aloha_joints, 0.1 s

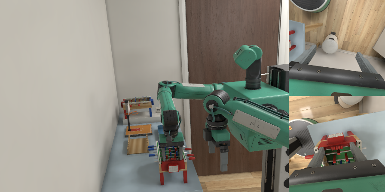R joints 100 1 -96 89 -80 85 0, 509 130 912, 0 0 -100, 100 -6 0, 70. L joints 158 80 -130 120 113 -109 40, 396 436 1071, 0 0 -100, 0 100 0, 110. Torso joints 522. Base. Camera 665 1196 1550, -4 -96 -28, -99 7 -9
[2.765, 1.398, -2.270, 2.092, 1.972, -1.900, 0.694, 1.00, 1.752, 0.022, -1.671, 1.552, -1.393, 1.482, 0.006, 0.64, 0.522, 0.000, 0.000, 0.000]

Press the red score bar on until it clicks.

[2.766, 1.399, -2.270, 2.093, 1.972, -1.901, 0.694, 1.00, 1.790, 0.033, -1.637, 1.555, -1.358, 1.518, 0.000, 0.64, 0.522, 0.000, 0.000, 0.000]
